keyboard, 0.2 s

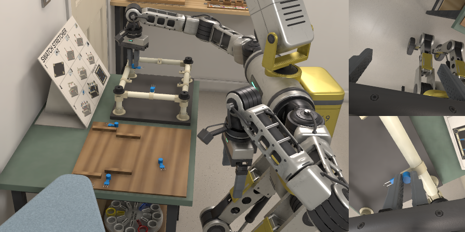R -123 795 1654, 0 100 0, -93 0 37, 14. L 175 696 850, 0 100 0, -11 0 99, 110. Base. Camera 920, 3 53 85, 100 -5 0

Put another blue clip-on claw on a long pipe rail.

R> z15
